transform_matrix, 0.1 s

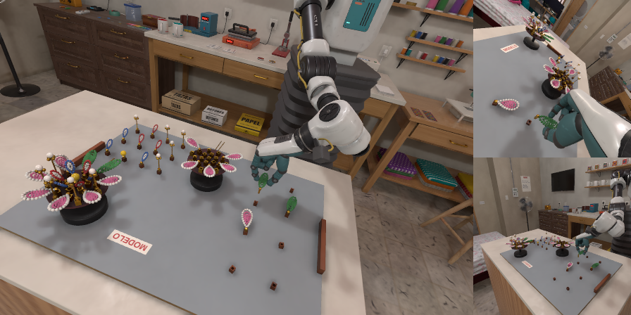R 560 -257 80, 1 -2 -100, -27 -96 2, 10, tips 15 28 125, 15 63 126, 6 44 71, -10 41 63, -22 39 56. Base. Camera 1015 -361 475, -80 5 -60, -7 98 16
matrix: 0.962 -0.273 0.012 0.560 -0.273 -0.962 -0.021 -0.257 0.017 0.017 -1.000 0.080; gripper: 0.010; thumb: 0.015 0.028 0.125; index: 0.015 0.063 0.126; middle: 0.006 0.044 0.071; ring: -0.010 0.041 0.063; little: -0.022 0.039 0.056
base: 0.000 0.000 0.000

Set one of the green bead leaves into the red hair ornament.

matrix: 0.964 -0.265 0.009 0.557 -0.265 -0.964 -0.020 -0.260 0.015 0.017 -1.000 0.108; gripper: 0.000; thumb: 0.015 0.031 0.124; index: 0.015 0.059 0.125; little: -0.021 0.039 0.056
